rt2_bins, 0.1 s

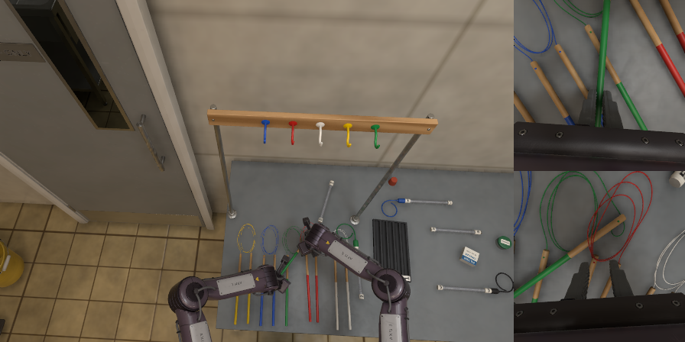R 592 -114 49, 5 0 -100, 35 -93 1, 28. L 486 20 38, 23 -20 -95, -64 -77 0, 9. Base. Camera 215 118 1533, 45 -2 -89, -3 -100 0

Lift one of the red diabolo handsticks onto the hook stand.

0 122 125 127 131 116 119 190 128 128 128 128 128 128 255 128 128 128
